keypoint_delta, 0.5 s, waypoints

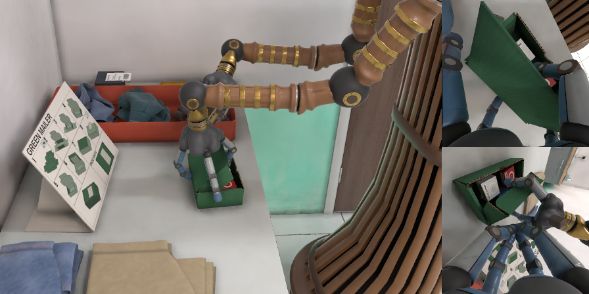R -29 804 1430, -30 53 -79, -63 -73 -25, 0, tips 0 -9 180, 11 0 180, 1 10 181, -10 1 181. L -24 907 1316, 13 98 17, 95 -17 24, 99, tips 0 61 179, 133 0 168, -1 -58 179, -133 0 168. Base. Camera 976, 1 53 85, 100 -2 0

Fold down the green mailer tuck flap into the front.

R500500500t500515491i477499486m500476485r524499486 L500500500536493509463506491t500534499i500500500m502493499r500500500 B500500500
